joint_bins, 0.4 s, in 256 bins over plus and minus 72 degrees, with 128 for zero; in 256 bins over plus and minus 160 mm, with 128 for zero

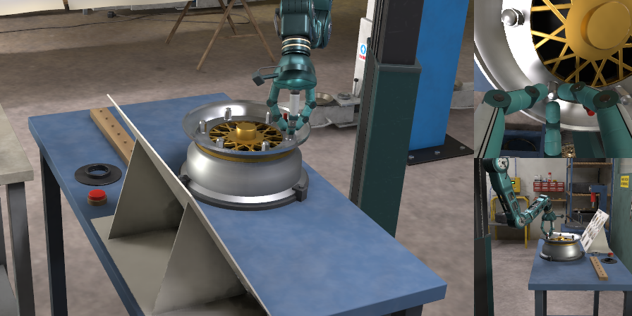R joints -77 17 104 9 -82 168, 162 438 139, 0 0 -100, 2 -100 0, 15, tips 0 -16 152, 14 8 152, -13 7 151. Torso joints 824. Base. Camera 264 2001 813, 1 -90 -44, -100 -3 4

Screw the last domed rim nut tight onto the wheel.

134 131 124 150 120 97 36 128 127 128 130 129 129 127 129 128 128 128 128 128
